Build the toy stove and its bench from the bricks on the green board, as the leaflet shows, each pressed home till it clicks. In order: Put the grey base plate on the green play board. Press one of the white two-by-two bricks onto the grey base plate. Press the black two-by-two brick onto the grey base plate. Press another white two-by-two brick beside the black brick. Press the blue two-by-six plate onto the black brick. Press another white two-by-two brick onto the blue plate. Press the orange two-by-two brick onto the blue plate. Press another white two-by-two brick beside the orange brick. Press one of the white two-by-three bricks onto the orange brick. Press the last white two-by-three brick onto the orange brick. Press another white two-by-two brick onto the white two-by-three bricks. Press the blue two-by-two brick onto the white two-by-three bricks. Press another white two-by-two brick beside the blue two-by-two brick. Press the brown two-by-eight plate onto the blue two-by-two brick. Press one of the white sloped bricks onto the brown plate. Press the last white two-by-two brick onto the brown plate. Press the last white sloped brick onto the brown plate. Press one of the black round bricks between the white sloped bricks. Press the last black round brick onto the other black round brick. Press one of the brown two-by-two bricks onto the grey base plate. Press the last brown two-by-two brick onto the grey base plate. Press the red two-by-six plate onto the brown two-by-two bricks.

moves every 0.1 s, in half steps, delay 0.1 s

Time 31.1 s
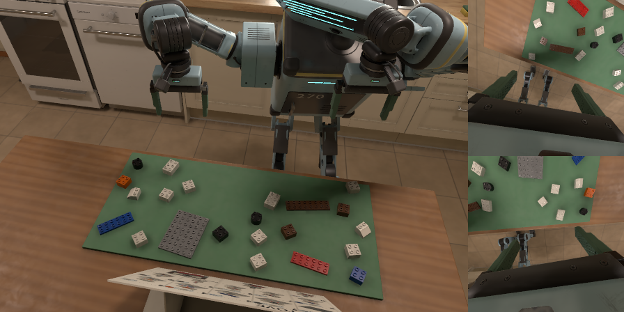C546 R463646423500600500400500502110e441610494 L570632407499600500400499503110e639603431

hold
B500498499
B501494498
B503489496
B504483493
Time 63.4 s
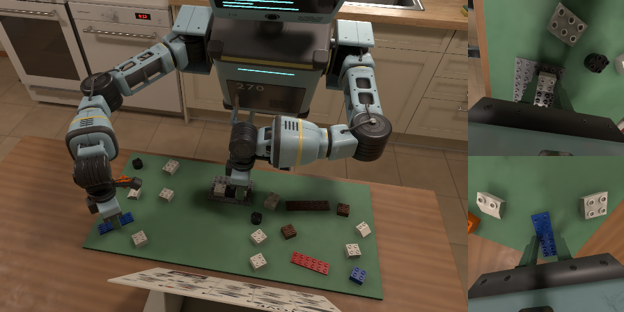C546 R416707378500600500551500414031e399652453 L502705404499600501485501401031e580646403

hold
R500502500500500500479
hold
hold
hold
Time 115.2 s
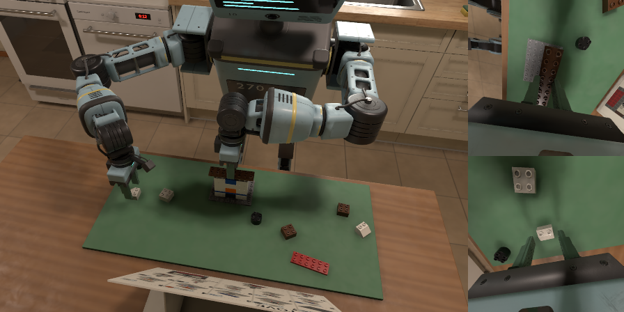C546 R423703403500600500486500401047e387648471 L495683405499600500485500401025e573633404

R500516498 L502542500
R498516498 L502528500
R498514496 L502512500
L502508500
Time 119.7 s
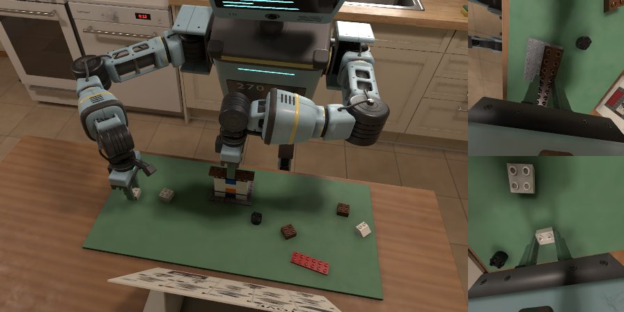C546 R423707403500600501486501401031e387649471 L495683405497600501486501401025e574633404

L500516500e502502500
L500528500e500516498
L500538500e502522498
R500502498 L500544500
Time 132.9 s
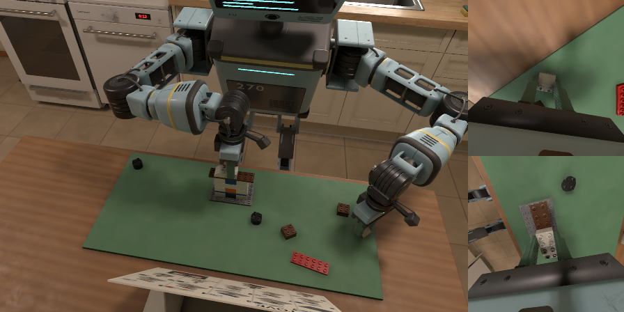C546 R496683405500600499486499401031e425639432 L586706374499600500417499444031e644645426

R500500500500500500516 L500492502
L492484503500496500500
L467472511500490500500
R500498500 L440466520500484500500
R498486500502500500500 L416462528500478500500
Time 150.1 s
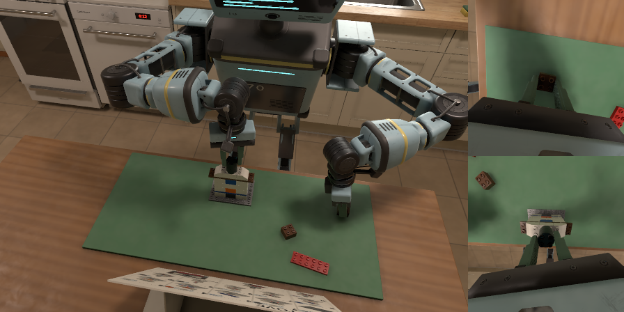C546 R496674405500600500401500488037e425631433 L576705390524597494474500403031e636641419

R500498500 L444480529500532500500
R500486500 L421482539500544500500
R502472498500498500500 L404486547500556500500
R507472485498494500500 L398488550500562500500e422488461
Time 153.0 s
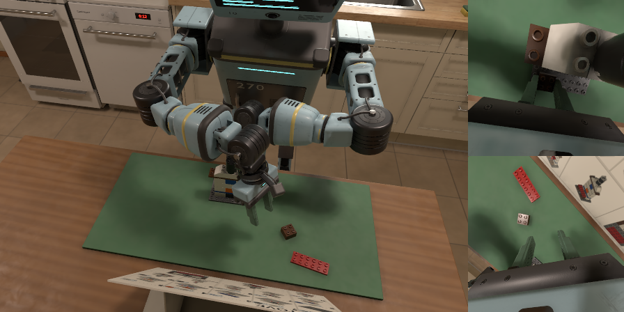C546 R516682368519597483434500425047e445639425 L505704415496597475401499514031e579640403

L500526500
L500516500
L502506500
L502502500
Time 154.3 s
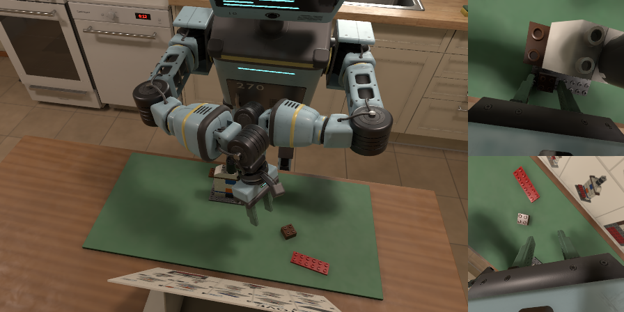C546 R516682368519597483434500425047e445639425 L505705415495597475401499515047e580641403

L515468511
L528456503498502500500
L543452492500504500540
L568452472500504500540
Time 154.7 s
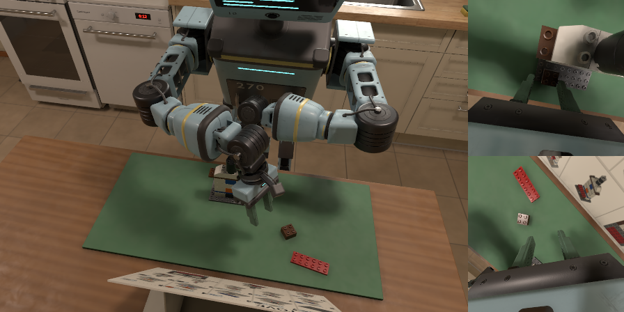C546 R516682368519597483434500425047e445639425 L508699417495597475401499515047e583637403

L590458455500506500540
L601464446500508500540
L601472440500508498527
L596478433500508498500
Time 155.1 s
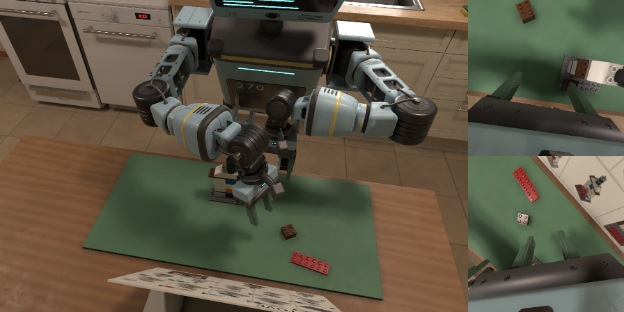C546 R516682368519597483434500425047e445639425 L526689408493597475402499520098e605632405

L587482424500508500500
L572484409500508500500
L559488396500508498500e542500522
L540490390500508498500e515496509
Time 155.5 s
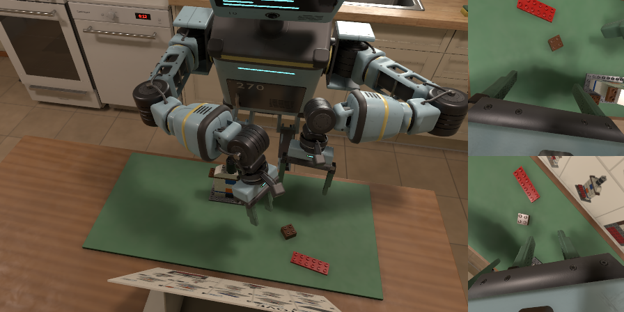C546 R516682368519597483434500425047e445639425 L545685391492597475403499526110e626633413

R502502500 L527490385500508500500e494502497
R514512503500508500500 L517492382500508500500e479502488
R531530507500518500500 L513496382498508498500e462502479
R551546511500530500500 L510494393498506500500e460502480
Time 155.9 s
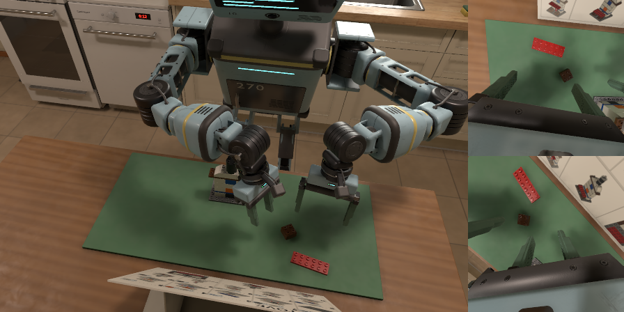C546 R517683368519597483433500426047e446639425 L552682366490597476405498532110e627633414

R561556512500540500500 L508494411498504500500
R566560514500542500500 L508498437498504500500
R559554513500538500500 L506500461
R543538508500526500500 L504500482
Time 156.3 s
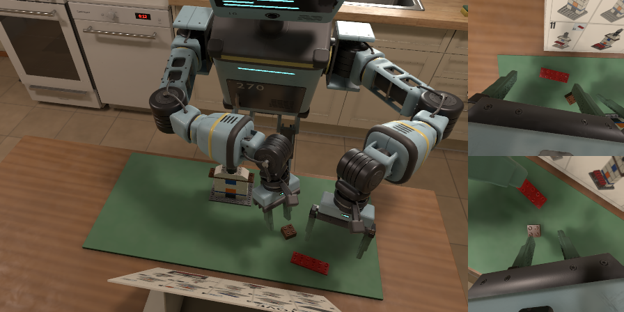C546 R530695371513597479415500447047e457644424 L555681346489597476407499536110e619633410

R527524506500516500500
R512512503
hold
R500500500
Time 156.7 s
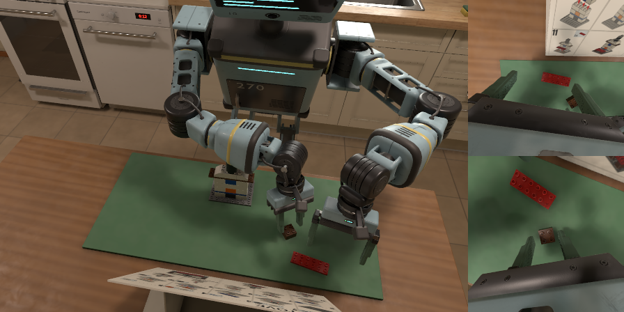C546 R536701372510597477409500459047e464647424 L555681344489596476407499536110e618633409

hold
R500502500
R500512500
R500524500
R500526500e496508502
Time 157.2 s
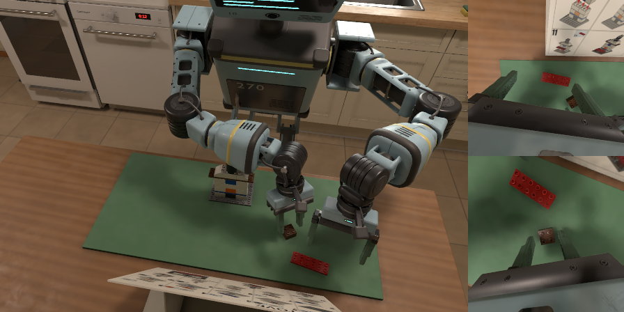C546 R536702372510597477409500459047e464648424 L555681344489596476407499536110e618633409

R500522500e500502500
R500512500e496504502
hold
hold
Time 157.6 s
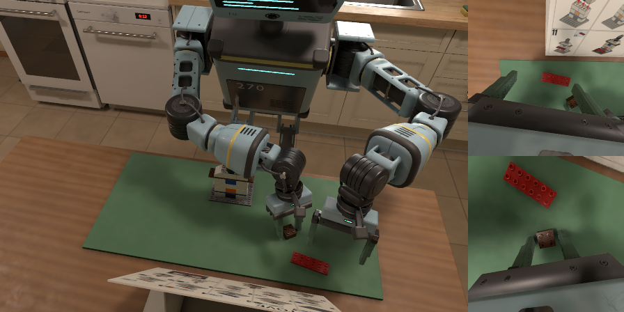C546 R536707372510597477409500459047e464650424 L555681344489596476407499536110e618633409

R500500500500500500470
hold
hold
hold
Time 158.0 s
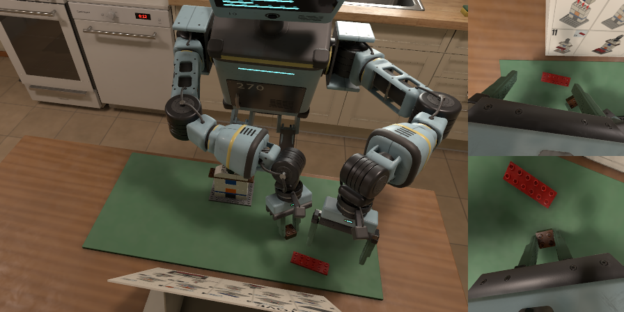C546 R536707372510597477409500459031e464650424 L555681344489596476407499536110e618633409

hold
hold
R500478500500502500500
R498450500500504500500
R496420502500506500500
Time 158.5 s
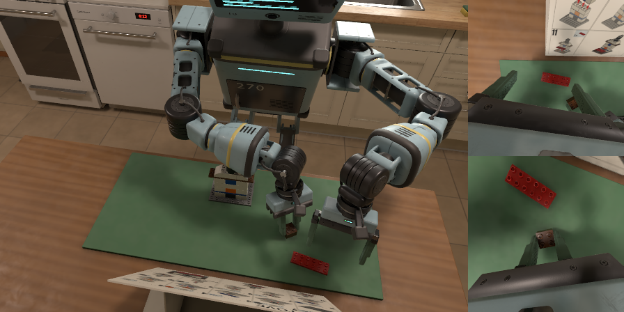C546 R536703372510597477408500460031e464649424 L555681344489596476407499536110e618633409

R493404507500510500500e490446499
R485402513500512500500e484444499
R472416525500512500500e470454501
R450432549502512500500e438462506
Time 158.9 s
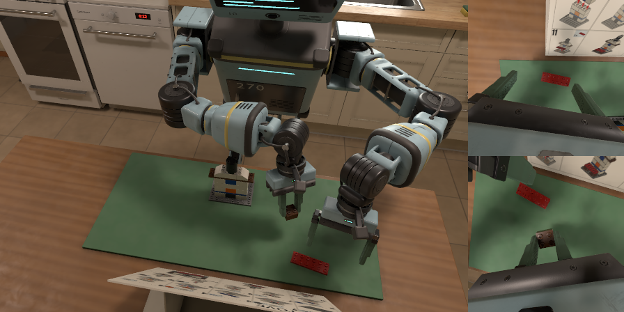C546 R534683374509597475406500467031e461638423 L555681344489596476407499536110e618633409

R428444571502516500500
R417450582500518500500
R415454584502518500500
R413452584502518502500
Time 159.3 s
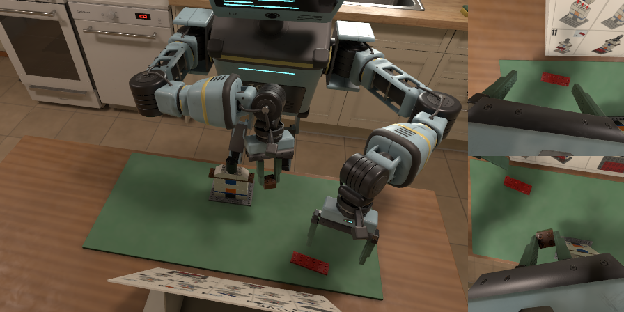C546 R518671390506596474402500478031e444632426 L555681344489596476407499536110e618633409

R414452586502518502500e417470534
R416452586502518500500
R419456582502518500500e426464545
R437482562502514502500e442464542
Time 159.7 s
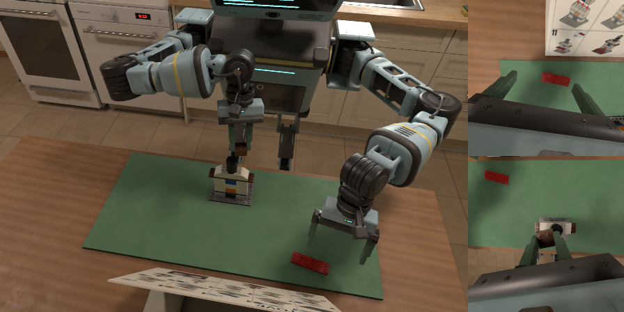C546 R500660408503596474400501492031e426626433 L555681344489596476407499536110e618633409

R460516542502512502500e457484530
R476568524502512500500
R485610513502514500500
R491624507500516500500
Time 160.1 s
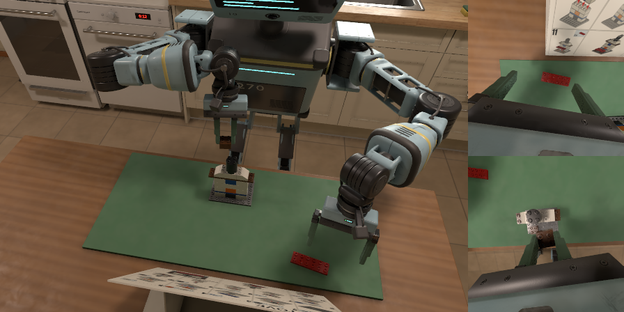C546 R491669416500597474400500502031e416624440 L555681344489596476407499536110e618634409

R494624505500516500500
R498612502500512500500e498558496
R500594502500508500500
R500568502500506500500
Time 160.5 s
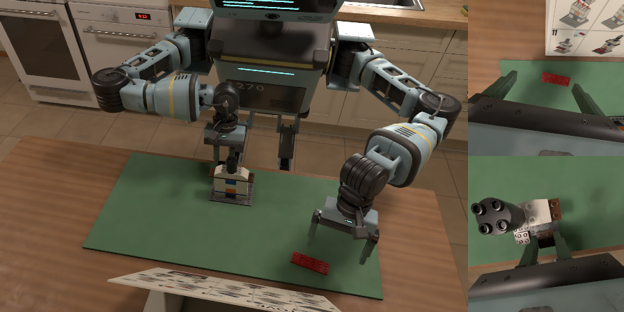C546 R490694417497597475401500512031e415639438 L555681344489596476407499536110e618633409

R500542500
R500520500
hold
hold
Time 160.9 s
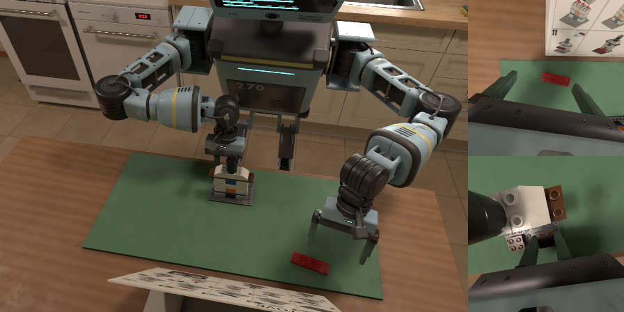C546 R490702417496597475401500514031e415645438 L555681344489596476407499536110e618633409

hold
R500502500
R500506500
R500508500
R500506500
R500506500
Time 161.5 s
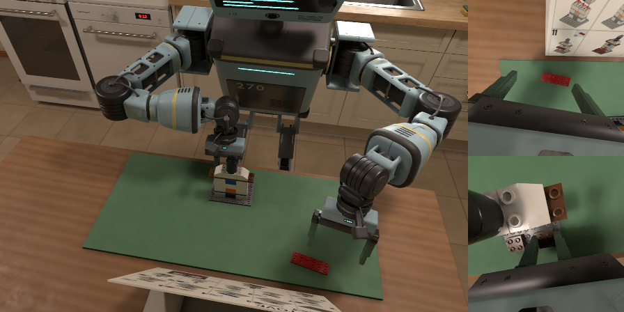C546 R490703417496597475401500514031e415646438 L555681344489596476407499536110e618633409

R500508500
R500512500
R498518500
R498526500
